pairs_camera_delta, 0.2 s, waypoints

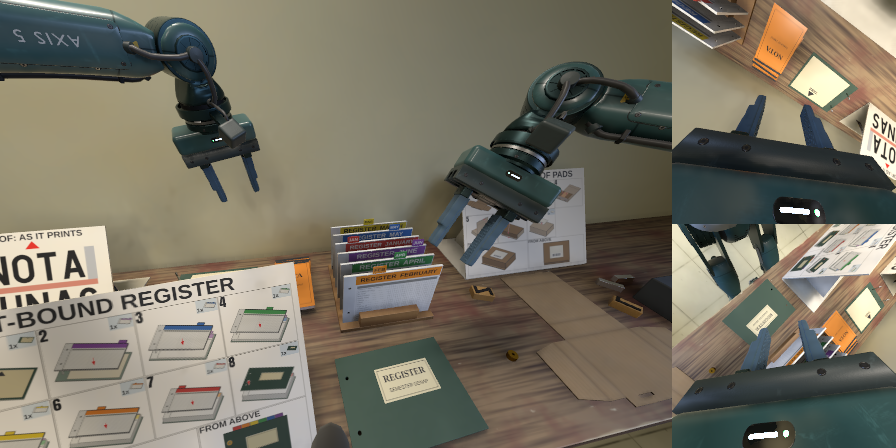R 162 31 308, -49 85 19, -85 -51 9, 40. L -184 -66 423, 2 70 72, -87 36 -32, 50. Base. Camera 491, 0 -84 -54

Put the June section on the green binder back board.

R: position x=-9 y=+13 z=+4 rotation rx=-9.3 ry=+0.0 rz=+12.2 grip=-7 | L: position x=+30 y=+14 z=+12 rotation rx=+2.7 ry=-6.2 rz=-8.4 grip=-25 | base forward=+0 left=+0 turn_left=+0.0
